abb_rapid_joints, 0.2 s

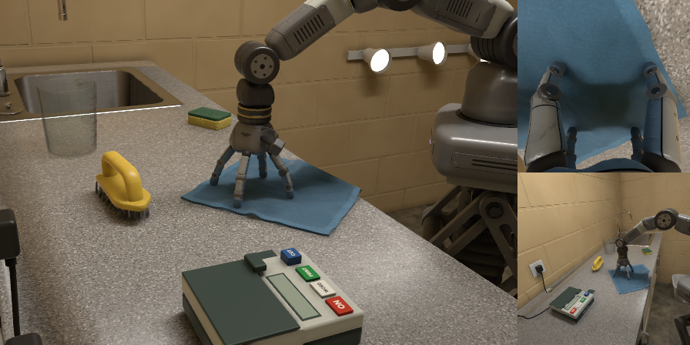R joints -35 63 63 -1 53 34, 442 277 14, 1 1 -100, 100 1 1, 126, tips 0 -73 123, 73 0 123, 0 73 123, -73 0 123. Torso joints 319. Camera 145 1172 428, 28 -88 -38, -95 -32 4
MoveAbsJ [-34.5,62.7,63.3,-0.6,53.2,34.5], vmax, fine, tool0;
g_MoveTo 126.1;
Set_thumb [0.0,-73.5,122.8];
Set_index [72.7,0.0,123.1];
Set_middle [0.0,73.1,123.2];
Set_ring [-73.1,0.0,123.2];
Set_torso [319.3];

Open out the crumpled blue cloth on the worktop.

MoveAbsJ [-34.5,62.5,63.9,-0.7,52.7,34.5], vmax, fine, tool0;
Set_thumb [0.0,-72.5,123.2];
Set_index [72.3,0.0,123.3];
Set_middle [0.0,72.4,123.2];
Set_ring [-71.9,0.0,123.2];
